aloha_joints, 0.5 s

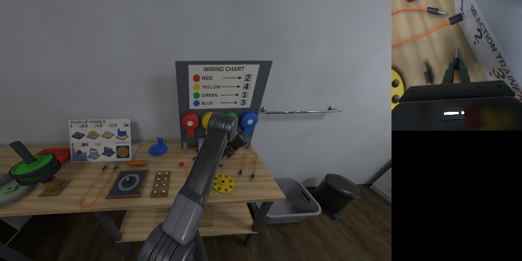R joints 49 65 49 35 79 -115, 528 -435 819, 34 48 -81, 81 -58 0, 14. Torso joints 420. Base. Camera -84 -33 1484, 80 -29 -53, -34 -94 0
[0.863, 1.137, 0.847, 0.617, 1.371, -2.006, 0.12, 0.420, 0.000, 0.000, 0.000]

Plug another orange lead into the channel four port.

[0.875, 1.097, 0.893, 0.619, 1.368, -2.018, 0.00, 0.420, 0.000, 0.000, 0.000]
